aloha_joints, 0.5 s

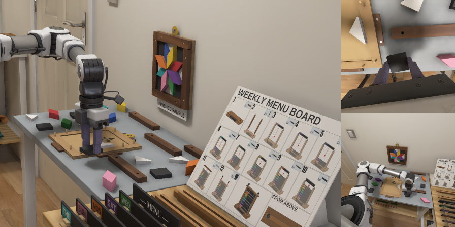R joints -44 90 95 131 94 86 71, 579 -133 55, 1 0 -100, 38 -93 0, 48. Torso joints 580. Base. Camera 294 -1666 598, 31 91 -27, 95 -31 4
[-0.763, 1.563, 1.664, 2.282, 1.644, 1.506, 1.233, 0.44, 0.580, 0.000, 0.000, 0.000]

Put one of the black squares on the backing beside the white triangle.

[-1.088, 1.593, 1.681, 2.364, 1.638, 1.480, 1.640, 0.37, 0.580, 0.000, 0.000, 0.000]
